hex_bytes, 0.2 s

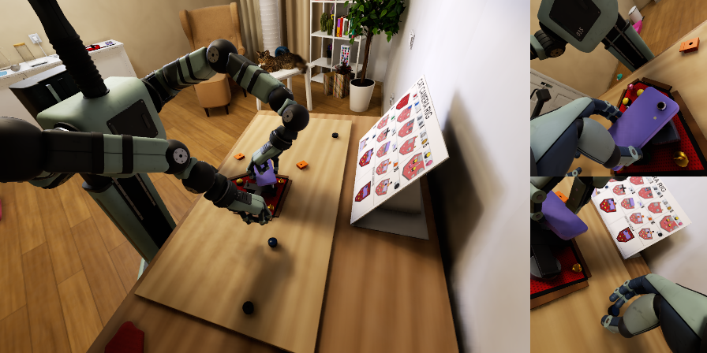R -84 512 407, 0 100 0, 100 0 1, 21, tips 12 22 105, 20 56 105, 5 57 106, -8 34 55. L -55 496 572, 0 100 0, 99 0 16, 53, tips 13 -9 105, 20 -74 105, 5 -74 105, -9 -37 47. Base. Camera 590, -8 66 75, 99 11 0

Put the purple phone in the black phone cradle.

800800800800800800BD28008008008008008008008008008008008007A579081B8048019DA885800800800800800800800800800800800800800800800
